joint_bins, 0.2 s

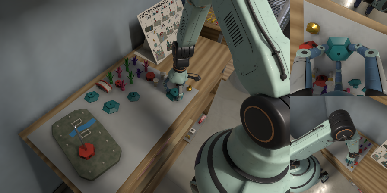R joints 33 49 113 9 14 -121, 363 -247 793, 1 0 -100, 19 98 0, 60, tips 0 -38 147, 33 19 147, -33 19 147. Torso joints 322. Base. Camera 73 374 1516, 40 -52 -75, -79 -61 0

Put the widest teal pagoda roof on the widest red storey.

128 128 128 128 128 128 88 128 132 128 124 125 128 132 126 128 128 128 128 128
